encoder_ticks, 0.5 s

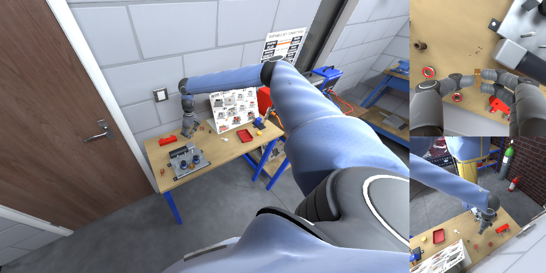R joints 87 38 -106 87 -72 -2 23, 830 -278 74, 1 0 -100, -44 90 -1, 8, tips 0 -16 158, 15 14 159, -15 14 160. Torso joints 817. Base. Camera 131 -43 813, 62 -30 -72, -44 -90 0
3040,2485,842,3038,1228,2025,2305,8,0,-16,158,15,14,159,-15,14,160,817,0,0,2048

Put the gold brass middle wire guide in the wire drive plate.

3008,2513,914,3163,1165,1972,2898,0,0,-4,150,15,4,154,-15,4,154,816,0,0,2048
